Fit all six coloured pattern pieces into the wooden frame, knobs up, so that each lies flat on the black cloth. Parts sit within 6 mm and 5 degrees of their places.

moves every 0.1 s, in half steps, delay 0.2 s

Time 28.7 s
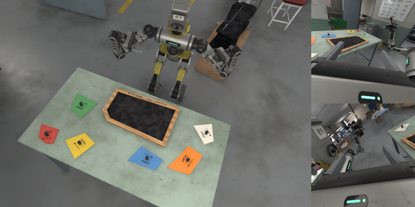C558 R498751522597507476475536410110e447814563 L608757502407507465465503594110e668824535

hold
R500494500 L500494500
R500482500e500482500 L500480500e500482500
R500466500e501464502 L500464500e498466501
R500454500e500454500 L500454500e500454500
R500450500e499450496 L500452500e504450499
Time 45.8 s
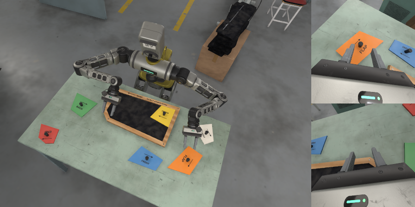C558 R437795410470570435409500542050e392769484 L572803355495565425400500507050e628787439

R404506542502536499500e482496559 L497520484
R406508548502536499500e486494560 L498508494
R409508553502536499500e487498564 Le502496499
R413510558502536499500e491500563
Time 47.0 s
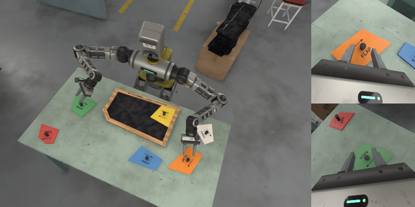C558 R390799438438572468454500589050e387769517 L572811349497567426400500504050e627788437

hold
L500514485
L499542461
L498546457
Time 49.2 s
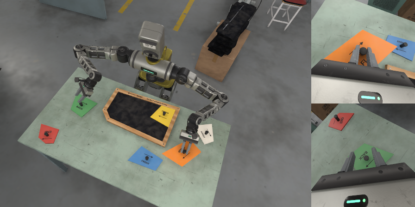C558 R390799438438572468454500589050e387769517 L561801352472567431407500537021e629781437

L454500542500536500500e500516506
L453500545500536500500
L451500547500536500500
L448500550500536500500
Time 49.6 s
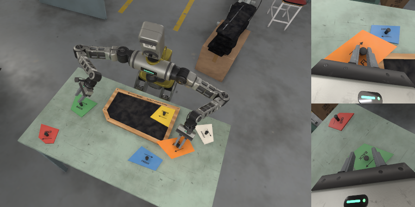C558 R390799438438572468454500589050e387770517 L551801362454567442421500562021e629784439

L447500553500538500500
L443498556500538500500
L440498559500536500500
L437498562500536500500
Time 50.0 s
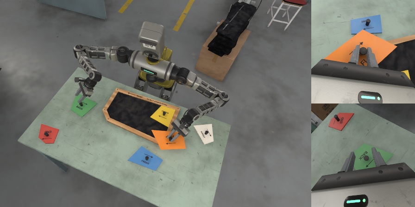C558 R390799438438572468454500589050e387770517 L539801374440567457442500582021e629783438

L431500566501536502500
L427508571501536502500
L427516573500534500500
L442532558500524500500
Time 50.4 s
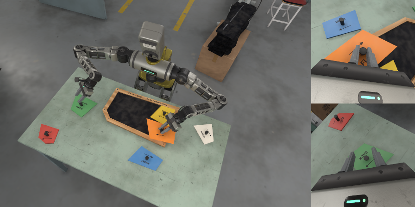C558 R390799438438572468454500589050e387770517 L524802388430567475466500594021e624789432

L462544540500516500500
L479540523
L492526509500502500500
L499514502
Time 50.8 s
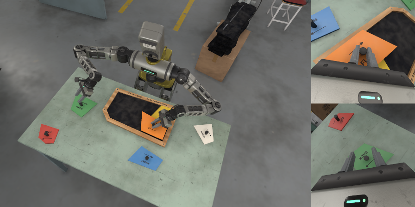C558 R390799438438572468454500589050e387770517 L514810398427567484479500598021e618797429

hold
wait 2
L502500499
L500504500
L500508500
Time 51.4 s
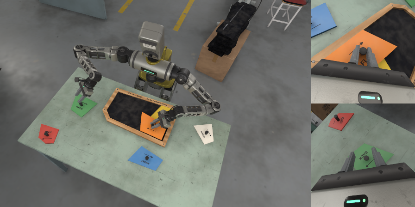C558 R390799438438572468454500589050e387770517 L514812398427567485479500598021e619798430

L500512500
L505512496
L508506491
L509502493
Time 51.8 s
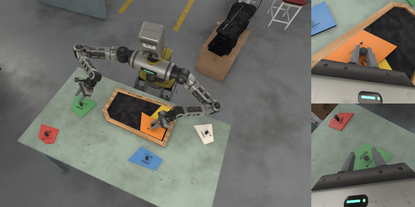C558 R390799438438572468454500589050e387770517 L514814398427567485480500598021e619798431

L505502496
hold
L500500500
hold
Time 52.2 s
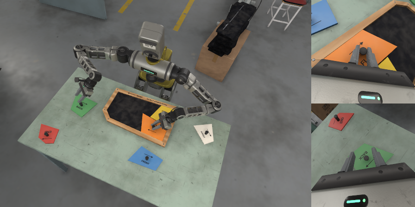C558 R390799438438572468454500589050e387770517 L516815397427567485480500598021e620797432

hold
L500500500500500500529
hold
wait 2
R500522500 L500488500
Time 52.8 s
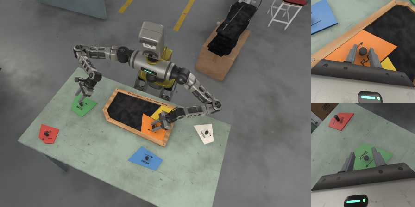C558 R390799438438572468454500589050e387770517 L516815397427567485480500598050e620797432

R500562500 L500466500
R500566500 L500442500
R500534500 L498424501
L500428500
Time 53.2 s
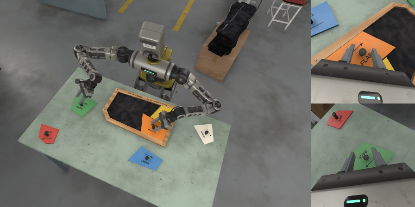C558 R390807438438572468454500589050e387772517 L516810397427567485480500598050e619796429

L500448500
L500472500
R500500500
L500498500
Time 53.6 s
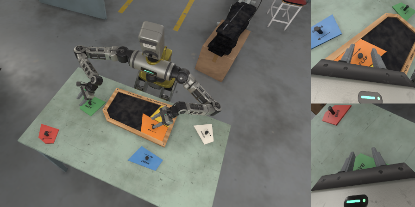C558 R390809438438572468454500589050e387773517 L516796397427567485480500598050e616793424

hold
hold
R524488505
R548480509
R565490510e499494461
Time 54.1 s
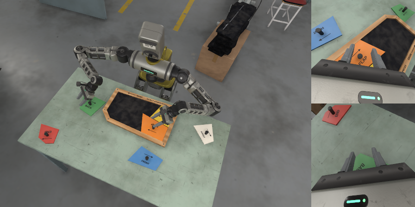C558 R390809438438572468454500589050e387773517 L516796397427567485480500598050e616793424

R566512512e502500456
R543538506e503516468
R515556502
R501550502
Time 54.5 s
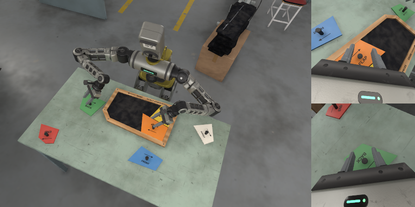C558 R404809440438571467453500588050e387774509 L516796397427567485480500598050e616793424

R500530500
R500514500
hold
hold
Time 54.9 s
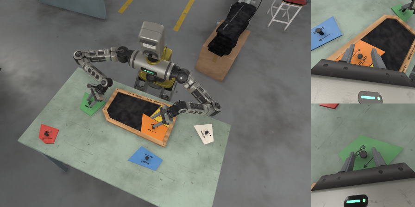C558 R404818440438572468454500589050e387776509 L516796397427567485480500598050e616793424

R500498500502500499460
R500498500502500499460
R500500500500500500467
hold
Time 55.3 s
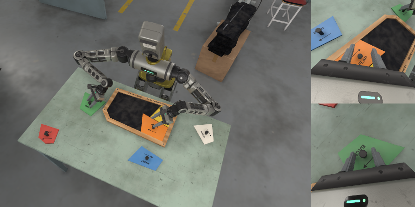C558 R404818440439572468454500589021e387776509 L516796397427567485480500598050e616793424

hold
hold
R501478496500496500500
R503454489500490500500
R508442477500478500500 L500500500
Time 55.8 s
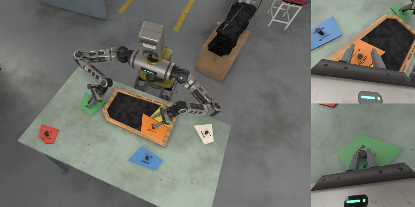C558 R404816440439572467453500588021e387776509 L516796397427567485480500598050e616793424

R513442467500468500500
R516454462498464501500
R518468460498462501500
R520480461500462500500
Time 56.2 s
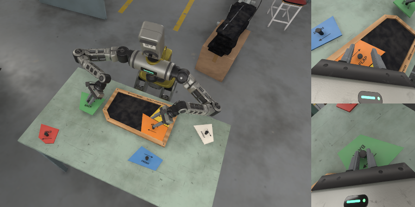C558 R407805433447572455435500576021e387772510 L516796397427567485480500598050e616793424

R520486461500462500500
R521492463500462500500
R523496464500462500500
R525498466498464501500
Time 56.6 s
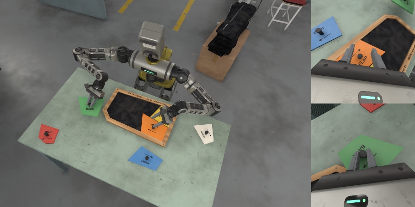C558 R411802425463572442416500554021e387771512 L516796397427567485480500598050e616793424

R526498468498464501500
R526500468500462500500e499494502
R529500469500462500500
R531498470500462500500
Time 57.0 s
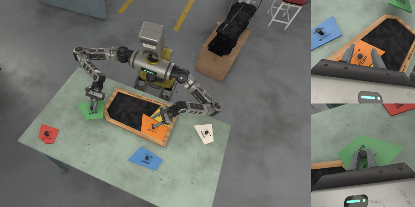C558 R417802417480572434404500528021e386771512 L516796397427567485480500598050e616793424

R532500474500462500500
R532500474500462500500
R533498476500464500500
R535498477500464500500
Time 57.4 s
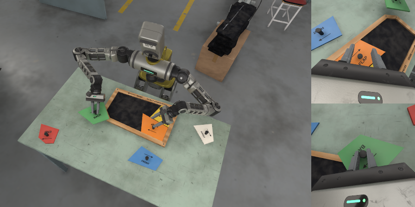C558 R424802411500572431400500499021e387771510 L516796397427567485480500598050e616793424

R536500481500462500500
R537500483500462500500
R537500483500462500500
R537498485500462500500
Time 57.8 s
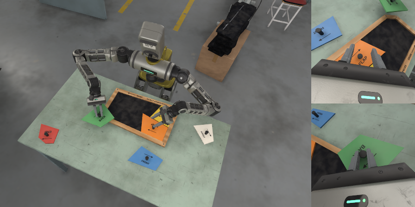C558 R432802407520572434404500471021e387772506 L516796397427567485480500598050e616793424

R538498489500462500500
R539498491498464501500
R540500493498464501500
R541500497500462500500e508500464
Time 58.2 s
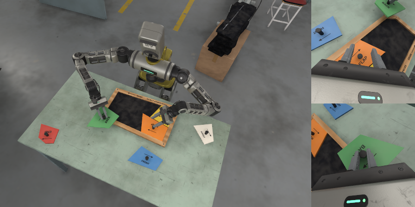C558 R440801404538572442416500445021e388773500 L516796397427567485480500598050e616793424

R541500497500462500500
R539498499500462500500
R540500501500462500500
R540500503500464500500
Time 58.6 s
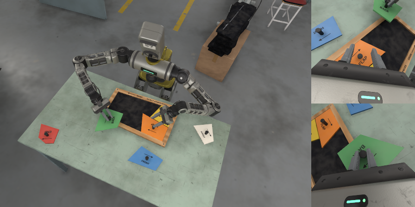C558 R449801403553572455436500423021e390774492 L516796397427567485480500598050e616793424

R541500505500464500500
R540498507498462501500
R538500510500462500500
R539500512500464500500
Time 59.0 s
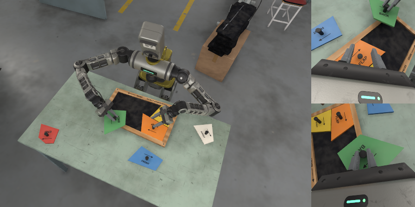C558 R458801404564572472460500408021e393776483 L516796397427567485480500598050e616793424

R539500514500464500500
R538498516500462500500
R536498517500462500500
R536500517500464500500
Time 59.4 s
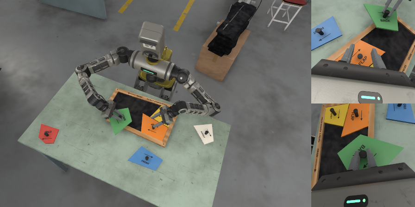C558 R467801407569572492488500401021e398777475 L516796397427567485480500598050e616793424

R535502519500464500500
R535506521500462500500
R533510522500462500500
R533516522500464500500
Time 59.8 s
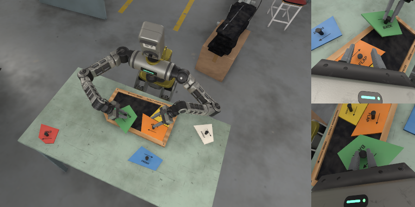C558 R475802411569572512517500401021e403778467 L516796397427567485480500598050e616793424

R531522522500464500500
R527528521500468500500e524504476
R522532519500474500500e520504482
R513528511500484500500e514510490
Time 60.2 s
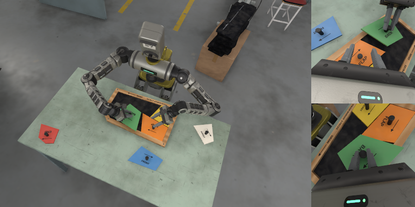C558 R482807416563572529542500409021e410780461 L516796397427567485480500598050e616793424

R506524505500492500500
R501512502
hold
hold
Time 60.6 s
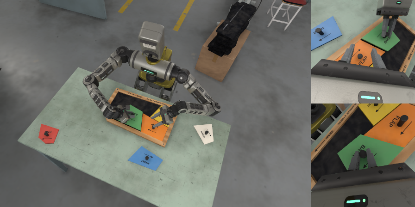C558 R483812418560572535550500413021e412782459 L516796397427567485480500598050e616793424

R500502500
R500504500
R498510501
R499512498
R501510496
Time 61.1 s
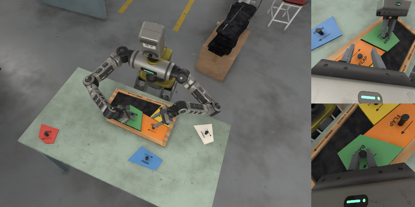C558 R483813418560572534550500413021e412782459 L516796397427567485480500598050e616793424

R505506494
R503504495
R501502498
R499502498
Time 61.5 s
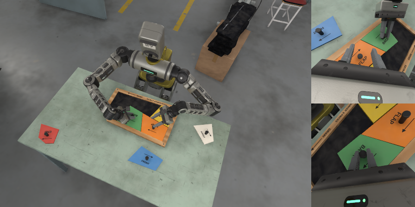C558 R484815417560572534550500413021e412783459 L516796397427567485480500598050e616793424

hold
hold
R500500500
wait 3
R500500500500500500529
hold
hold
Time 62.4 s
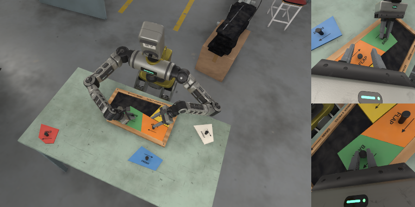C558 R484815417560572535550500413029e413783459 L516796397427567485480500598050e616793424

hold
R495494497 L499500496500498500500
R485482492 L497500490500490500500
R470466484 L494502481500482500500
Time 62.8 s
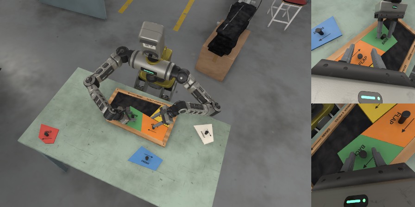C558 R483814417560572535550500413050e413783459 L516796397427567484479500598050e616793424

R455446475 L494502471499474498500
R447432476500502500500 L491502463501466498500
R445428489500508500500 L491502461501464498500
R441430506502514499500 L493502460499464498500
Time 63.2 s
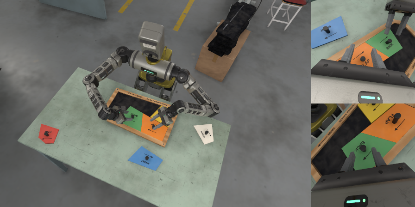C558 R475803412561572534549500413050e412777458 L514796391432568471461500592050e612795421

R440434523501518498500 L493502462499464498500
R442440531501522498500 L493502462502464499500
R443450533501524498500 L493502462502466499500
R453458530501520498500 L493504462501466498500
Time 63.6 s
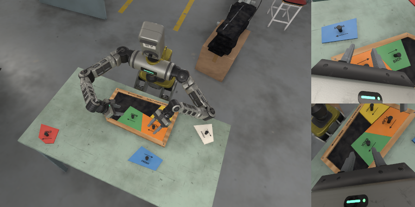C558 R462789416566571526537500407050e403772467 L513797382443569455437500578050e605797416

R467472522501514498500 L492506465499464498500
R482486511 L494508464500464500500
R493494504501502498500 L494508464502466499500
L496508464501466498500
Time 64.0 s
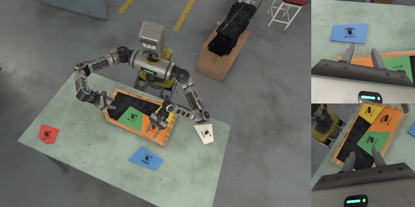C558 R454782421569570519526500403050e397770475 L511798374458569442419500558050e595799411

R500502500500500500500 L494506466501464498500
L494508466502464499500e461488480
R500500500 L494510466502466499500e469476480
L496510466502466499500e469474480
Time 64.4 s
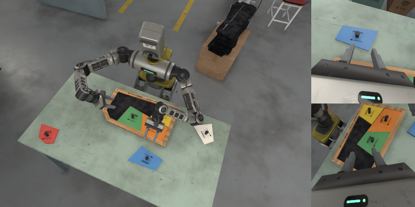C558 R454782421570569519526500403050e397770476 L510800366476571434406500535050e585798406

L496512466502464499500e465476481
L495518462500468500500e473476485
L495534454500478500500e488474489
L498544451500488500500e502478493
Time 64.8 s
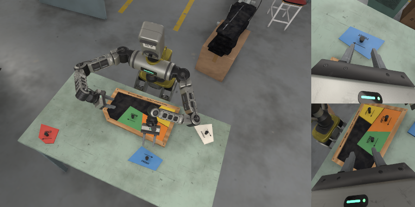C558 R454782421570569519526500403050e397770475 L509803358494572431400500509050e578792402

L500536463e507482496
L500522479e508486498
R500500500 Le506492498
hold
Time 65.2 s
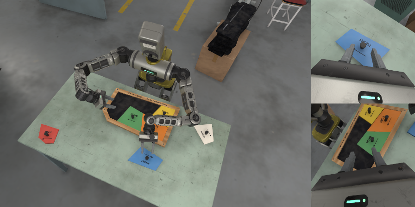C558 R454782421570569519526500403050e397770476 L509811350498572430400500504050e579788401

hold
hold
L497528476
L497552455500500500460
L499540467500500500460
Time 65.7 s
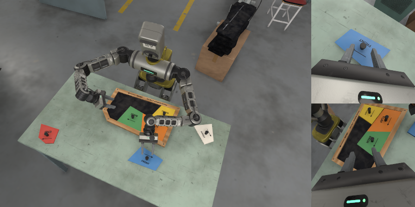C558 R454782421570569519526500403050e397770475 L509811349497572430400500504050e579789401

L499512490500500500460
L500500500500500500490
L500500500500500500490
L500500500500500500490
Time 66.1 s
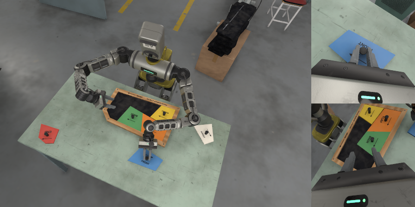C558 R454782421570569519526500403050e397770475 L508818344498572431400500504021e578790401

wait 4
L499478504500506500500
L498456509500512500500
L498444515500522500500
L496450524500532500500
L497458526501536502500
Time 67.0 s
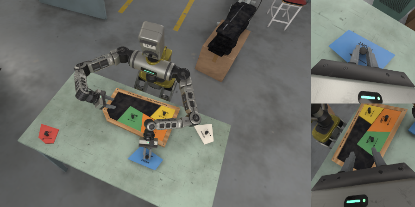C558 R454782421570569519526500403050e397770475 L508812345493572431401500510021e581787401

L495470526500536500500
L496478528500538500500
L496484528500538500500
L498488528500536500500
